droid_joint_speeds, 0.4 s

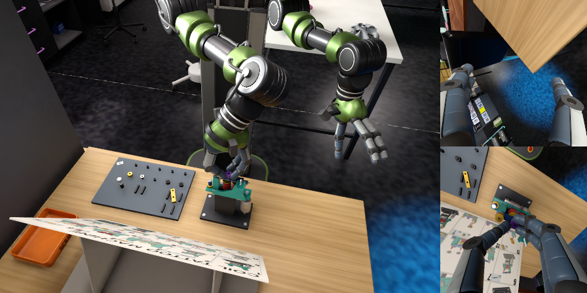R joints -41 31 64 -37 -101 -84, 544 103 1024, -2 5 -100, -49 87 5, 5, tips 0 -13 145, 12 8 146, -12 9 147. L joints 29 -16 118 0 -97 0, 413 404 1008, 61 33 -72, -63 -34 -69, 126, tips 0 75 145, 12 -74 147, -12 -74 147. Torso joints 816. Base. Camera 952 165 1533, -68 -13 -72, -20 98 1

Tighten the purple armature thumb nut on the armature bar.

[0.03, -0.28, 0.46, 0.18, 0.83, -1.42, 0.91, 0.000, -0.002, -0.002, 0.000, 0.008, 0.001, 0.000, 0.004, 0.001, 0.00, 0.00, 0.00, 0.00, 0.00, 0.00, 0.00, 0.000, 0.000, 0.000, 0.000, 0.000, 0.000, 0.000, 0.000, 0.000, 0.000, 0.000, 0.000, 0.000]
